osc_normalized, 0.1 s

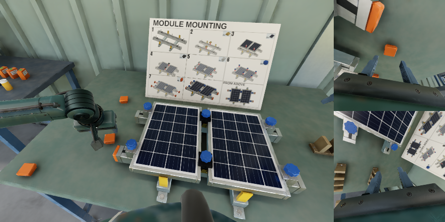R 438 -350 265, 51 -1 -86, 71 57 41, 46. L 435 286 77, 36 13 -92, -29 96 2, 60. Base. Head 8 43. Camera 111 12 510, 72 11 -68, 15 -99 0

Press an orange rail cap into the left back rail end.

[0.000, 0.000, 0.000, 0.000, 0.000, 0.000, 0.17, 0.012, 0.005, -0.078, -0.001, 0.007, 0.007, -0.09, 0.000, 0.000, 0.000, 0.000, 0.000]
